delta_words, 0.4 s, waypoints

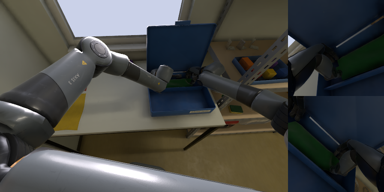R 309 624 551, -1 100 4, -21 -4 98, 38, tips 17 20 123, 26 74 125, 6 74 124, -15 74 121. L 93 626 538, -1 100 4, 21 4 -98, 38, tips 17 -19 123, 26 -74 125, 6 -74 125, -15 -74 121. Base. Head 10 56. Camera 1478, 0 83 56, 100 0 0

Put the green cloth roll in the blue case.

R right 3 down 15 away 1 tipaway 1 open 1t500500500i500500500m500500500r500500500 L down 15t500500500i500500500m500500500r500500500 B500500500
